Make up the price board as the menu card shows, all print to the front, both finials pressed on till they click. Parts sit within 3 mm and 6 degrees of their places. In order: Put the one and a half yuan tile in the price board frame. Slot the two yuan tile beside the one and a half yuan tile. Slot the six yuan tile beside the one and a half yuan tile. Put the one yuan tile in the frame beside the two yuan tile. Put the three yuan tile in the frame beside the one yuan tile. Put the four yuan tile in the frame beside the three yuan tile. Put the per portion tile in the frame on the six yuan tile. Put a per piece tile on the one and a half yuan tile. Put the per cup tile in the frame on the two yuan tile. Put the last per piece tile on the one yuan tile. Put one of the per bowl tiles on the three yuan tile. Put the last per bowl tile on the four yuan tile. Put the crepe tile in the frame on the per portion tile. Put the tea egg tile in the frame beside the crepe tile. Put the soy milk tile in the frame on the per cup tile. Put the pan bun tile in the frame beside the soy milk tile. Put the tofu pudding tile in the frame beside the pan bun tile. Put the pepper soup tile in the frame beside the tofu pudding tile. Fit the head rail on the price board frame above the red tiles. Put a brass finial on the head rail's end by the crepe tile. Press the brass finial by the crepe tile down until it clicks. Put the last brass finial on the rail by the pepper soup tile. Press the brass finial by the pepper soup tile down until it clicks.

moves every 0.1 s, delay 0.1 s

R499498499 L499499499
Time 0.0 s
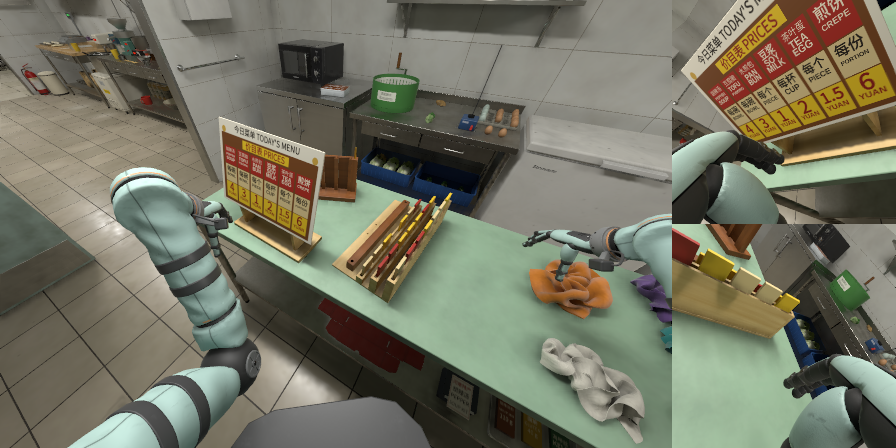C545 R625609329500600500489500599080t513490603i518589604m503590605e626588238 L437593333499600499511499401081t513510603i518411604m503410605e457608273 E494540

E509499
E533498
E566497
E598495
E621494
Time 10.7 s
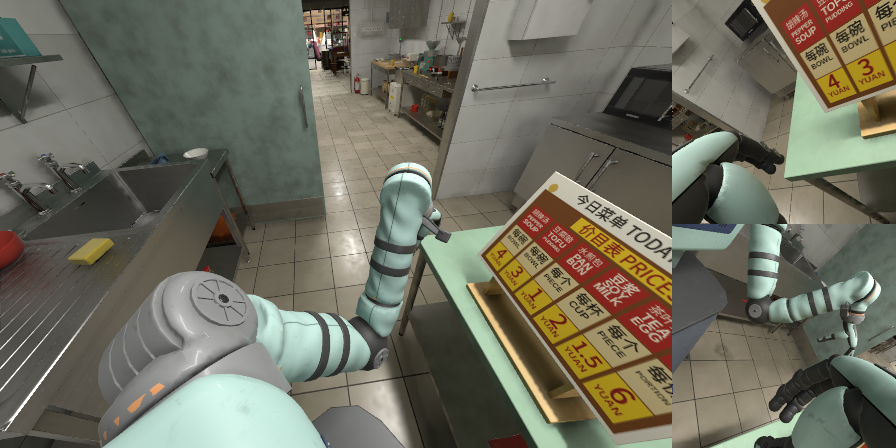C540 R590572247500600500433500575022t513522604i520556605m505557605e604511157 L545595341499600500428499430081t513510603i518411604m503410605e506611289 E546537

B538560501
B539560501
B539561501
B539561500
B539561500
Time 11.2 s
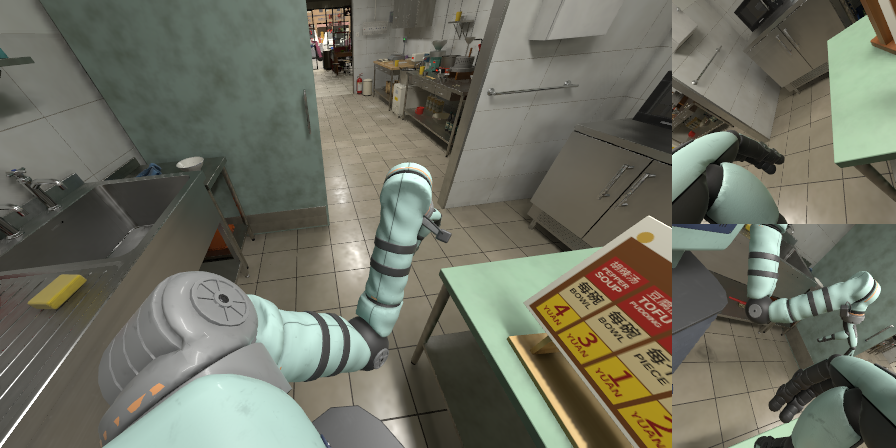C540 R590572247500600500433500575022t513522604i520556605m505557605e603511160 L545595341499600500428499430081t513510603i518411604m503410605e506611292 E546537

B539560501
B539561499
B536559501
B534557502
B534554502
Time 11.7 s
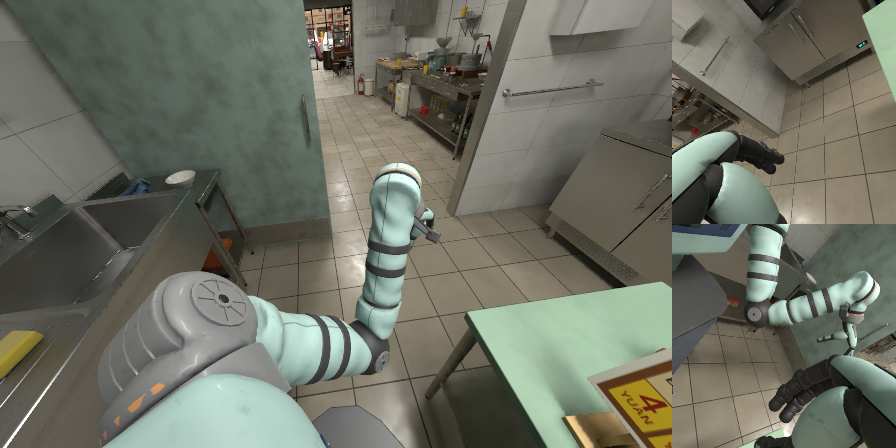C540 R585572247500600500433500575022t513522604i520556605m505557605e598510156 L539595341499600500429499430081t513510603i518411604m503410605e502611287 E546537

B533550501
B531547500
B530544500
L494497499 B528541500
B524538501
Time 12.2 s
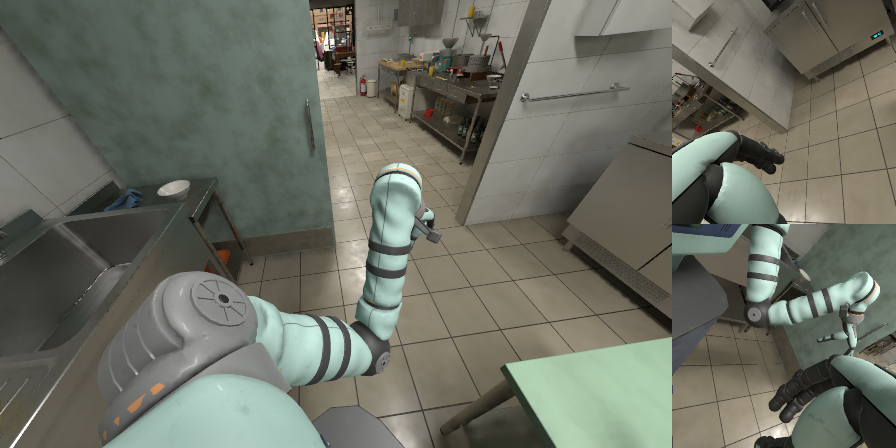C540 R586571247500600500433500575022t513522604i520556605m505557605e600510157 L541595341499600500429500430081t513510603i518411604m503410605e503611288 E546537

B521534501
B519529500
B516524500
L502498498 B513520500
B510516500
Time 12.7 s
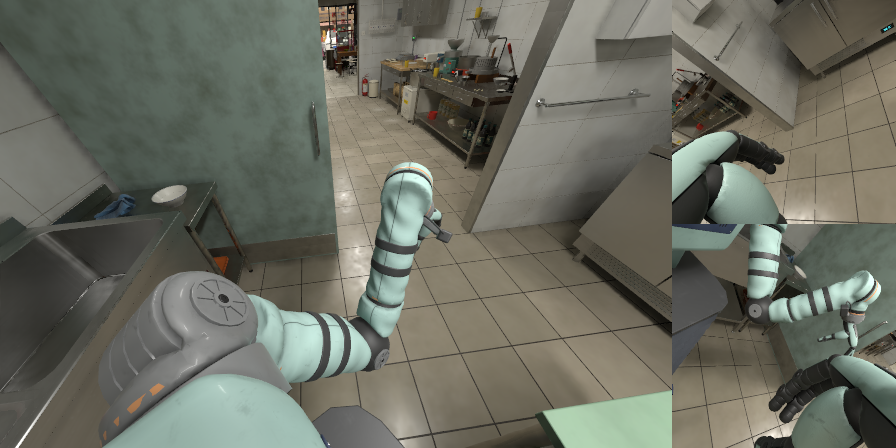C540 R590572247500600500433500575022t513522604i520556605m505557605e602511160 L544595341499600500428499430081t513510603i518411604m503410605e505610291 E546537

B507511500
B504506500
hold
B502503497
B505506493
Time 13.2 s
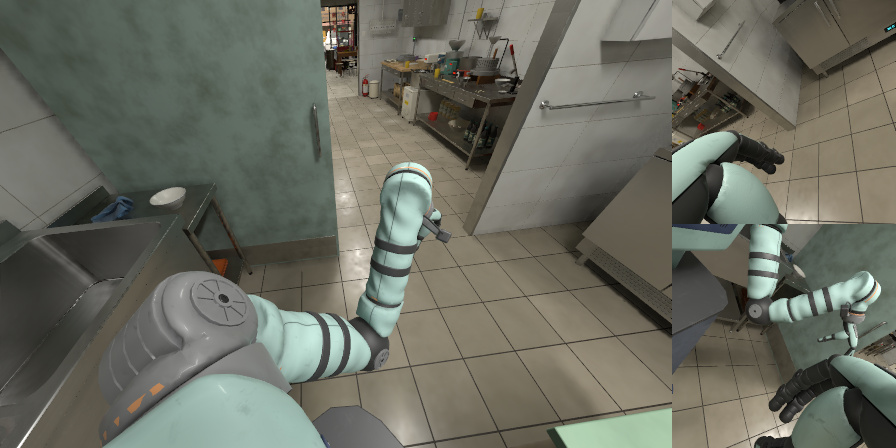C540 R590572247500600500433500575022t513522604i520556605m505557605e603511161 L545595341499600500428499430081t513510603i518411604m503410605e506611293 E546537

B508509489
B510513486
B513517483
B516521479
B518524475
